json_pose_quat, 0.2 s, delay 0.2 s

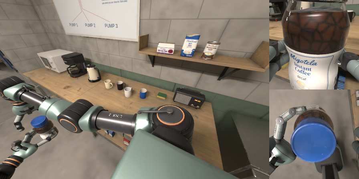R 709 -79 255, 10 6 -99, -22 -97 -8, 118, tips 0 -68 146, 12 67 147, -12 67 147. L 718 -68 160, 41 -91 -11, -91 -39 -12, 65, tips 0 40 145, 12 -41 146, -12 -41 146. Camera 99 -76 699, 38 -70 -60, -88 -48 0
{"right": {"position": [0.709, -0.079, 0.255], "rotation": [0.036, -0.992, 0.113, -0.048], "gripper": 0.118, "thumb": [0.000, -0.068, 0.146], "index": [0.012, 0.067, 0.147], "middle": [-0.012, 0.067, 0.147]}, "left": {"position": [0.718, -0.068, 0.160], "rotation": [0.329, 0.600, -0.442, 0.580], "gripper": 0.065, "thumb": [0.000, 0.040, 0.145], "index": [0.012, -0.041, 0.146], "middle": [-0.012, -0.041, 0.146]}}

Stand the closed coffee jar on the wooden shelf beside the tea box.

{"right": {"position": [0.708, -0.080, 0.254], "rotation": [0.100, -0.991, -0.054, -0.064], "thumb": [0.000, -0.069, 0.145]}, "left": {"position": [0.717, -0.068, 0.161], "gripper": 0.050, "thumb": [0.000, 0.006, 0.135], "index": [0.012, -0.012, 0.140], "middle": [-0.012, -0.012, 0.140]}}
